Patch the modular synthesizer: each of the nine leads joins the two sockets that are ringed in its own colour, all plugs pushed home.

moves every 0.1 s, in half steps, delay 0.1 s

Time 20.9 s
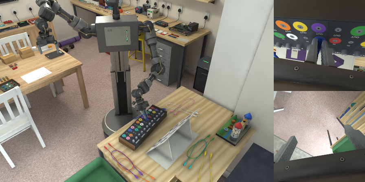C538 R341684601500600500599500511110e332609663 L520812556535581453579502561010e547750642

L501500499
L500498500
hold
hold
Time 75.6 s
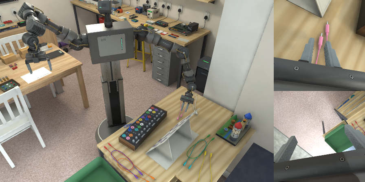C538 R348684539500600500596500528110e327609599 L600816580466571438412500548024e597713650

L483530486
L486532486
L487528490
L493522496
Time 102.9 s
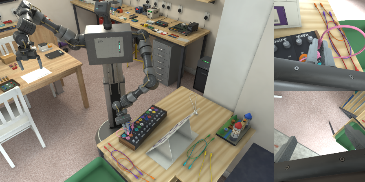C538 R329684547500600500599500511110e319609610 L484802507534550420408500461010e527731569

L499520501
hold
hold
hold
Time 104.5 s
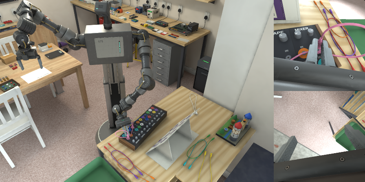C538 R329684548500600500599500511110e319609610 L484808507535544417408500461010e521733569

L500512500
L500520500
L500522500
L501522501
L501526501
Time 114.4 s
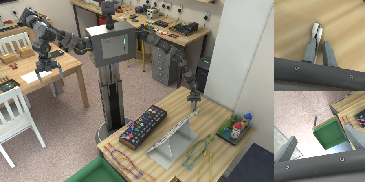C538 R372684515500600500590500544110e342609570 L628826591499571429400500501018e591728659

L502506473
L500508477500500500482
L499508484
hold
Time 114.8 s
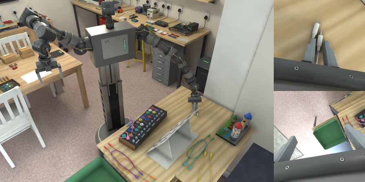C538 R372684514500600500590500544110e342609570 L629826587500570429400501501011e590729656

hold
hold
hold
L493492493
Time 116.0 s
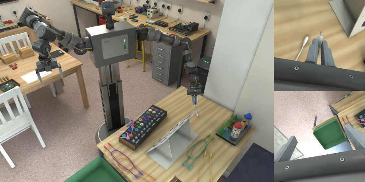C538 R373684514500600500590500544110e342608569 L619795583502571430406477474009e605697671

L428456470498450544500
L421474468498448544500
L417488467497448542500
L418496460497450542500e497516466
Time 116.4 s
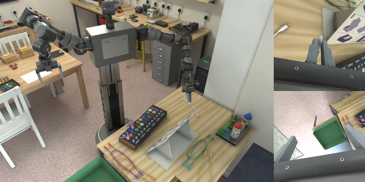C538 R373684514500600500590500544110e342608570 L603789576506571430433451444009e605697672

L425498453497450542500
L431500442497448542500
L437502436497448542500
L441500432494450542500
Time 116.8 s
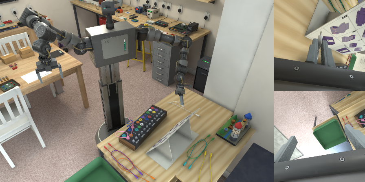C538 R373684514500600500590500544110e342608570 L589789567510572431469436429009e603702661

L442500430493448541500
L445500430493448541500
L447500429493448541500e472530426
L447498426493448541500
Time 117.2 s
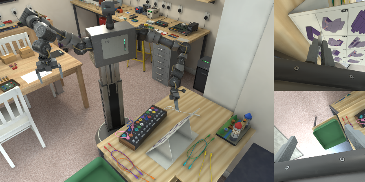C538 R373684514500600500590500544110e342608570 L578789552514572432517430430009e598709646

L447498426491448542500
L442500430491448542500
L440500439490448541500
L428500456488448540500
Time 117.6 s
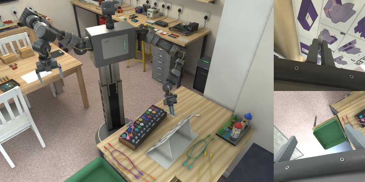C538 R373684514500600500590500544110e342608570 L566789537517572433560438449009e590717633

L420500475487448541500e452550466
L414500498487448541500e456554481
L415500514486450539500e455560497
L412504522486450539500e450564504
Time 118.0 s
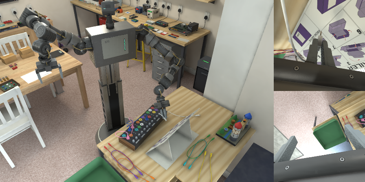C538 R373684514500600500590500544110e342609570 L549789533522572434589458483009e580729628

L412504522486448539500e446562502
L406510525486448539500e442554495
L401514525486452537500
L401522525487462530500
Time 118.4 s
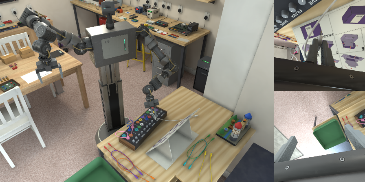C538 R373684514500600500590500544110e342608570 L530790538526572435597485521009e568740627

L408530523490472521500
L428538518494484511500
L449542511
L470540507
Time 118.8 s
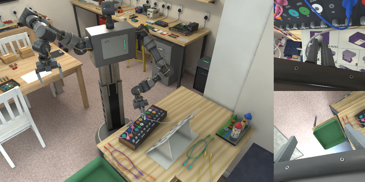C538 R373684514500600500590500544110e342608570 L513797542528571435592499539009e560740618

L486534506
L494518503
L499506501
hold
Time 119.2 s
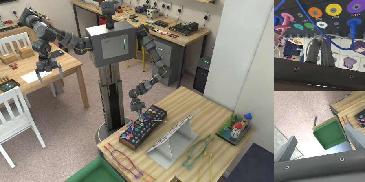C538 R373684514500600500590500544110e342608570 L510803542528571435592499539009e558741617

hold
hold
hold
hold
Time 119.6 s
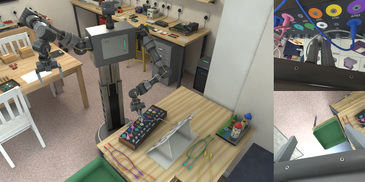C538 R373684514500600500590500544110e342608570 L510803542528571435592499539009e558741617

hold
L499508501497500503500
L496516501496500504500
L497516500
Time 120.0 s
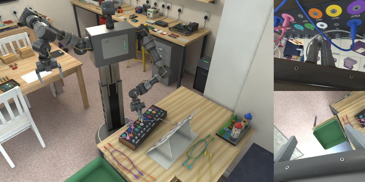C538 R373684514500600500590500544110e342608570 L510804543527571435592501539009e558740616

L500514500
L500512500
L499510501
L500510500
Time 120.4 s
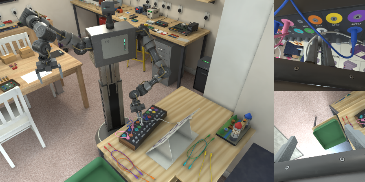C538 R373684514500600500590500544110e342608570 L509807542526570434592502539009e557741616

L500512500
L500508500
hold
hold
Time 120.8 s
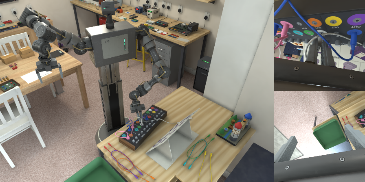C538 R373684514500600500590500544110e342608570 L510808543527570434592501539009e557741615

L500512500
L500520500
L499522501e493502496
L499524501
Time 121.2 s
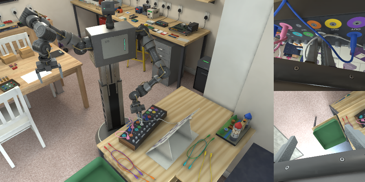C538 R373684515500600500590500544110e342608569 L510809543527569433592502539009e556740614

L500528500
L500528500
hold
hold
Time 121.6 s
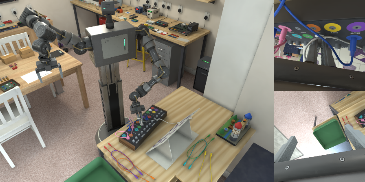C538 R372684515500600500590500544110e342608569 L510811543528569433592501539010e556740614

L499510499
L499500499
L499498499
hold
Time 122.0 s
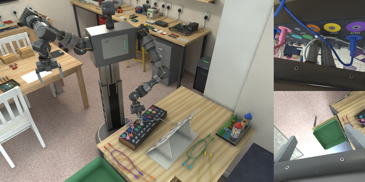C538 R373684514500600500590500544110e342609570 L510811543527570434592501539009e556741615

hold
hold
hold
L499498499499500501515
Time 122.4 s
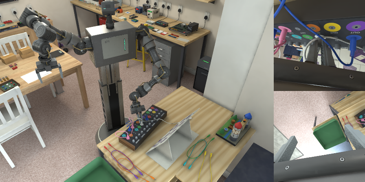C538 R373684514500600500590500544110e342608570 L510811543527571434592501539009e556741615

hold
hold
L500498500500500500500
hold
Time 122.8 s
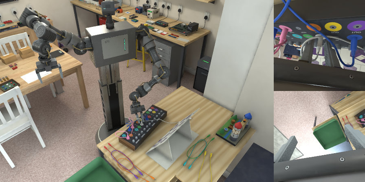C538 R373684514500600500590500544110e342608570 L509810542527570434592501539024e556741615

R500500500
hold
hold
L496490510
L491480520
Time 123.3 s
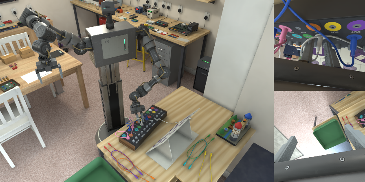C538 R373684514500600500590500544110e342608570 L510810543527571434592501539024e557741615

L487466532
L484456541
L481450547
L481448547
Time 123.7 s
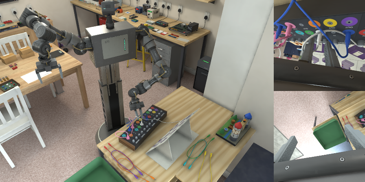C538 R373684514500600500590500544110e342608569 L507802550526571434592502539024e560737613

L486446539
L487448530
L494458517
L499468504
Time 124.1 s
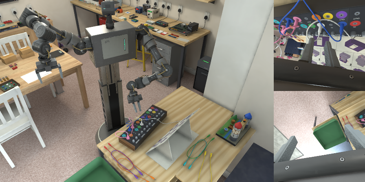C538 R373684514500600500590500544110e342608570 L503792557526570434592502538024e562732610

L501482501
hold
L500500500
hold
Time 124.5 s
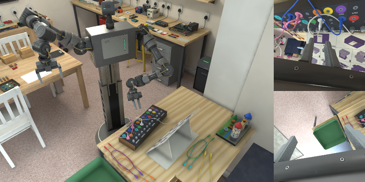C538 R373684514500600500590500544110e342608570 L504788558527570434592501539024e562732610

hold
B500500505
B500500519
R503500500 B500500537
L504500501 B500500550
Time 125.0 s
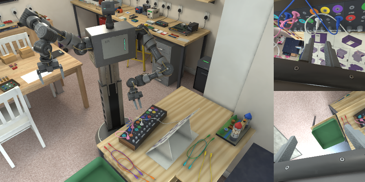C538 R383685509500600500586500551110e347608564 L510788562532570436589501545024e564732616

R508498500 B500500551
B500500541
L500500500 B500500522
hold
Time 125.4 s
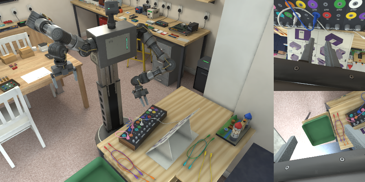C538 R400684503500600500580500559110e359608552 L521789569537571440584502554024e568732631

R487502501 L493498499
hold
hold
hold
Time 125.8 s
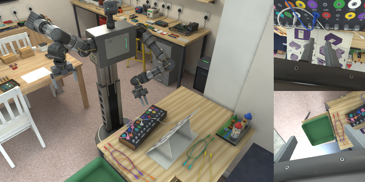C538 R397685504500600500581500559110e358608553 L519788569538570440584501554024e568732631

hold
hold
hold
hold
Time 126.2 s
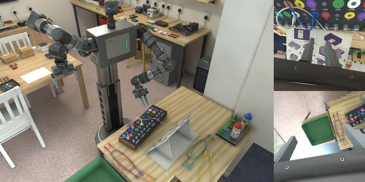C538 R398684504500600500581500559110e358608553 L520788569538570440584501554024e568732631

hold
L517500497501502499512
L534500495503504494500
L548500489507512484500
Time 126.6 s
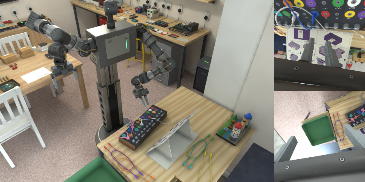C538 R398684504500600500581500559110e358608553 L523789568538571440585499553036e570732633

L557500481513520476500
L558500471520528466500
L555500468524532459500
L555498468527536454500
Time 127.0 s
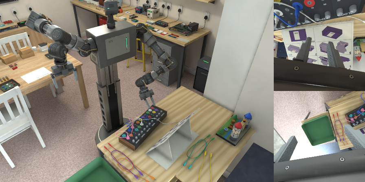C538 R398684504500600500581500559110e358608553 L535789563543569442590473535036e572735640

L557498469530536454500
L560498472531536455500
L562498478533536456500
L565498483536534456500
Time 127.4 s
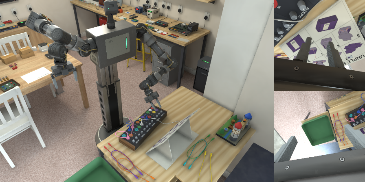C538 R398684504500600500581500559110e358608553 L547788557550567445580440501036e573735641

L568498486537532458500
L569500491537532458500
L572498493540532458500
L571498498541532459500
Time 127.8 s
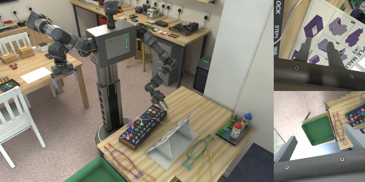C538 R398684504500600500581500559110e358608553 L562788555558564451555424465036e575732641

L572500502544530462500
L572502508543530464500
L576504512546530464500
L575508516547528465500
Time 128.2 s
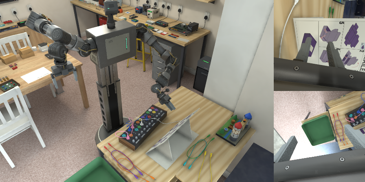C538 R398684504500600500581500559110e358608553 L579789557566562458518432429036e578727640

L572514519548528466500
L568522523550528468500
L565528529551528469500
L558536533553526471500
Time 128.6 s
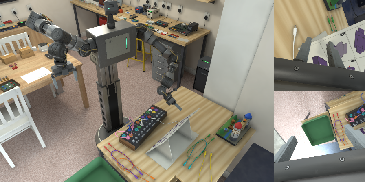C538 R398684504500600500581500559110e358608553 L593794562573560466488462408036e581721637

L552544536553526473500
L544558536548524478500
L538566533541518482500
L525568523527512487500
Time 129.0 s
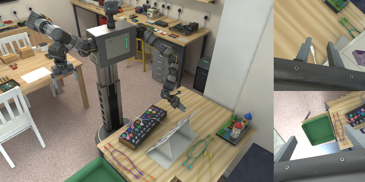C538 R398684504500600500581500559110e358608553 L602805568577558473471494404036e578720632

L514562511513506493500
L506550503
L501536501
L500518500
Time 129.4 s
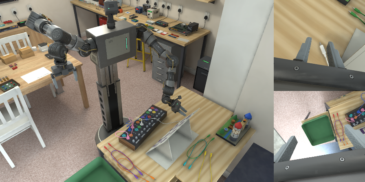C538 R398684504500600500581500559110e358608553 L604815569578557474469500405036e573724628

hold
hold
hold
L497500500500502500500
L493500496500506500500
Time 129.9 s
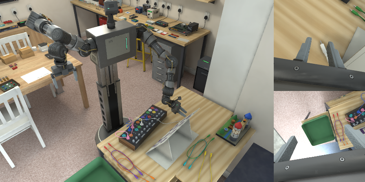C538 R398684504500600500581500559110e358608553 L603816569578557473468500405036e572725628

L487500493500512500500
L485500490500516500500
L486500491500516500500
L486500491501514501500
